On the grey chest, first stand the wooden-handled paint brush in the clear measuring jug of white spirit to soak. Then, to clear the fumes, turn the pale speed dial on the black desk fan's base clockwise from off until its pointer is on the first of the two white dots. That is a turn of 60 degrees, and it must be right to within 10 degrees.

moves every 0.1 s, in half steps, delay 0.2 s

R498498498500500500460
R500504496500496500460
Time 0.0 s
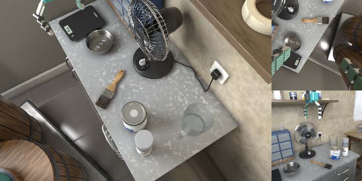C567 R440633369500600500434500425116

R501514494502490500460
R505534489502480502460
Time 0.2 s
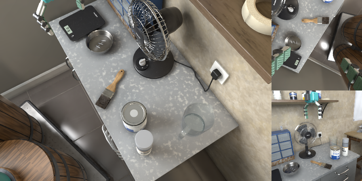C567 R440634369500600500435500424114

R508554485502466504460
R514574482503456506465
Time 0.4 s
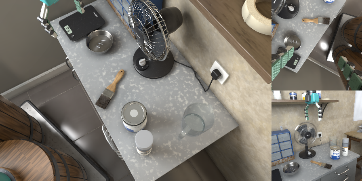C567 R441636368500600501438500421100

R516584480503450508500
R518590482503446508500
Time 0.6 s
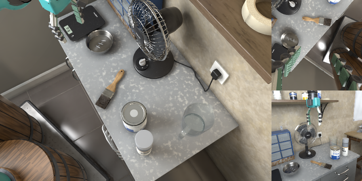C567 R442643366498600502450500413071

R520590483501444506500
R521592487501444506500
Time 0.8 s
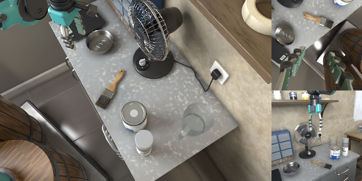C567 R445656364493600502473500404058

R521592491501446506500
R524594497498446504500
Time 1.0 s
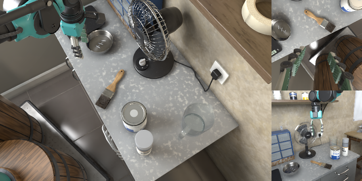C567 R447666363491600501494500400058

R525594503498444502500
R527594511498444502500
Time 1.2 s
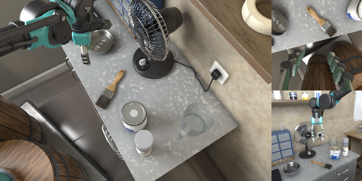C567 R449674362489599500508500400058

R530594516498446502500
R533592520498446502500
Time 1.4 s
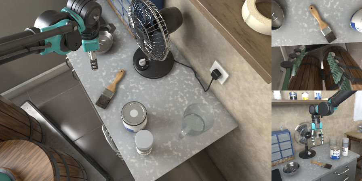C567 R452685363489599497529500404058

R535590522498444502500
R537588524496444502500
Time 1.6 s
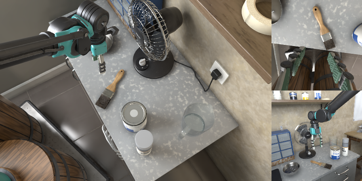C567 R456698365488599493552500415058

R539588523496446502500
R535582520498452502500
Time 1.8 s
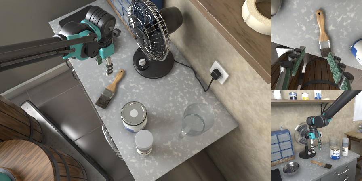C567 R461708368489599490569500428058

R526574513498462500500
R515556506498474500500
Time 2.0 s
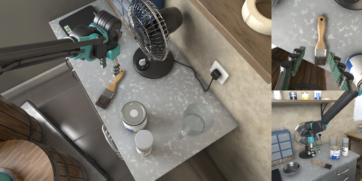C567 R464715370490599487579500438058

R506536503500486500500
R502516500
